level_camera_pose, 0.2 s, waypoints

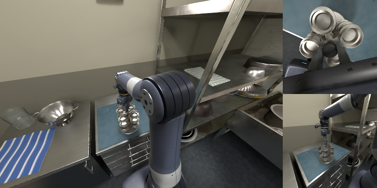R -100 461 447, -1 100 0, 39 0 92, 32. Base. Camera 671, 0 61 79, 100 0 0
R475615362499600500539500592032 B500500500

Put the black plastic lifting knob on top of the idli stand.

R475616362500600499573501568023
